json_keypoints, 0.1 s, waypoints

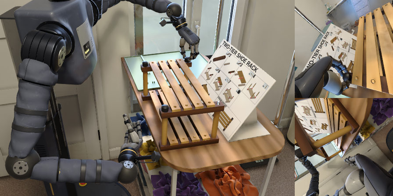R 291 -99 128, -30 77 56, 24 63 -74, 96, tips 15 -12 123, 21 106 124, 4 106 125, -13 107 122, -28 104 102. L 491 322 203, 0 0 -100, -82 58 0, 18, tips 15 -29 124, 25 -63 125, 6 -61 124, -10 -40 63, -21 -39 57. Base. Camera 461 -967 806, -11 83 -55, 99 12 -1
{"right": {"points": [326.3, -191.2, 61.0, 276.5, -135.2, 171.2, 304.6, -62.0, 85.7], "thumb": [15.0, -12.1, 123.0], "index": [21.1, 105.7, 124.2], "middle": [4.0, 106.4, 125.3], "ring": [-12.5, 106.7, 121.6], "little": [-28.2, 104.4, 102.2]}, "left": {"points": [491.0, 322.6, 323.3, 475.2, 333.4, 203.3, 506.6, 311.4, 203.3], "thumb": [14.9, -29.1, 123.6], "index": [24.5, -63.4, 125.4], "middle": [5.7, -61.4, 124.4], "ring": [-9.6, -40.1, 62.9], "little": [-20.8, -39.4, 56.5]}, "base": [0.0, 0.0, 0.000]}

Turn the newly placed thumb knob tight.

{"right": {"points": [326.3, -191.1, 60.4, 276.5, -135.2, 170.7, 304.6, -62.0, 85.2], "thumb": [14.9, -12.0, 123.1], "index": [21.1, 105.6, 124.3], "middle": [3.9, 106.3, 125.3], "ring": [-12.6, 106.7, 121.6], "little": [-28.2, 104.3, 102.2]}, "left": {"points": [490.7, 322.6, 323.3, 481.1, 329.0, 203.3, 500.3, 315.2, 203.3], "thumb": [17.0, -51.3, 115.8], "index": [22.0, -49.3, 120.6], "middle": [5.3, -51.3, 119.8], "ring": [-9.6, -40.2, 60.6], "little": [-20.0, -39.1, 54.2]}, "base": [-0.1, 0.0, 0.000]}
